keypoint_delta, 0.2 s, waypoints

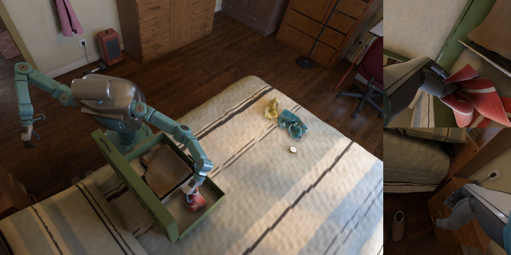R -883 1317 848, 1 100 7, -15 7 -99, 42, tips 15 18 124, 21 75 126, 4 75 125. L 88 1301 508, 12 95 -28, 73 11 68, 3, tips 22 -34 124, 22 -53 126, 4 -52 125. Base. Camera 1409, 6 79 61, 100 -7 0

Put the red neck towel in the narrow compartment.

R500500500500501504499501495t500499500i500500500m500500500 L484505487503499500510501506t495482493i497513495m501504497 B500500500
